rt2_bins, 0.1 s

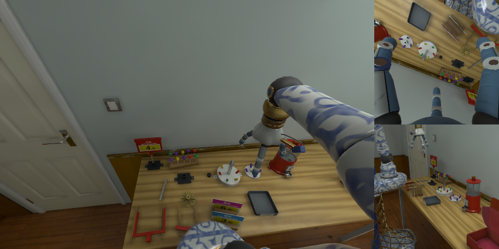R 325 -164 461, 3 -8 -100, 13 99 -8, 142, tips 0 -82 147, 71 41 147, -71 41 147. Base. Camera 26 141 846, 80 -9 -59, -12 -99 0

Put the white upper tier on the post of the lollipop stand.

0 135 125 126 122 126 117 0 128 128 128 128 128 128 128 128 128 128 128 128
